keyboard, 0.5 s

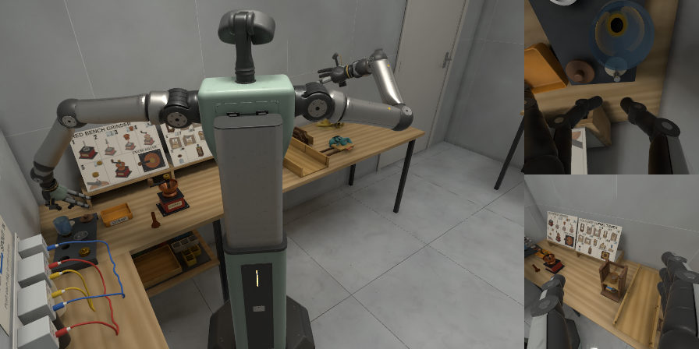R 249 428 1550, -82 35 46, 47 -6 88, 126, tips 0 -75 145, 23 74 147, 0 74 147, -23 74 147. L -916 854 1162, -12 94 32, -97 -4 -26, 24, tips 0 21 145, 23 -102 129, 0 -20 146, -23 -102 129. Base. Camera 997, -2 52 85, 100 3 0

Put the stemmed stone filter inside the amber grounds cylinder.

R> d1 L> a7 f5 l1
